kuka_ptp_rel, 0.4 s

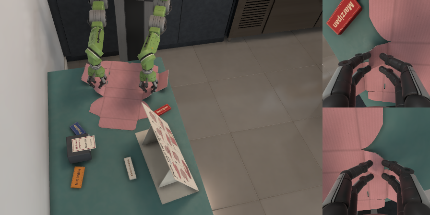R joints -7 7 69 23 40 -124 141, 578 -147 63, 1 -5 -100, -2 -100 5, 19, tips 19 -15 147, 18 20 148, -18 21 148, -18 -14 146. L joints -6 10 64 28 42 -127 139, 584 156 64, 0 5 -100, -3 -100 -5, 18, tips 18 14 147, 18 -20 148, -18 -20 148, -18 15 146. Torso joints 664. Base. Camera 1738 240 1428, -60 0 -80, -6 100 4

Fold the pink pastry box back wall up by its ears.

R: PTP_REL {A1 9.58, A2 -2.48, A3 2.52, A4 1.44, A5 14.31, A6 -1.30, A7 -6.76}
R: GRIP(0.7)
R: SET_index({index_x 0.0, index_y -0.5, index_z -0.6})
R: SET_middle({middle_x 0.0, middle_y -0.6, middle_z 0.1})
L: PTP_REL {A1 9.41, A2 -1.01, A3 3.20, A4 -2.05, A5 13.91, A6 -0.56, A7 -6.34}
L: GRIP(0.1)
L: SET_index({index_x 0.0, index_y 0.6, index_z -0.2})
L: SET_middle({middle_x 0.0, middle_y -0.4, middle_z 0.3})
SET_torso({t1 -1.3})
